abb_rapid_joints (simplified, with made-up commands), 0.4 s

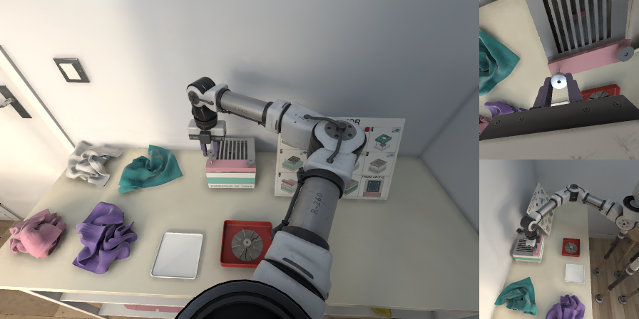R joints 33 96 -92 92 -84 88 -119, 775 122 175, -1 0 -100, -4 -100 0, 27. Torso joints 670. Base. Head 2 46. Camera 251 3 683, 70 3 -72, 4 -100 0
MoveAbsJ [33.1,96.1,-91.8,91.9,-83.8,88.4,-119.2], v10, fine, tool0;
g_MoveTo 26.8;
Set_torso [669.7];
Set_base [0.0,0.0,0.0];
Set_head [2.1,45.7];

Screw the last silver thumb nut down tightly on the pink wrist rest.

MoveAbsJ [33.0,93.5,-93.3,92.3,-86.5,86.8,-118.6], v80, fine, tool0;
g_MoveTo 17.4;
Set_torso [667.6];
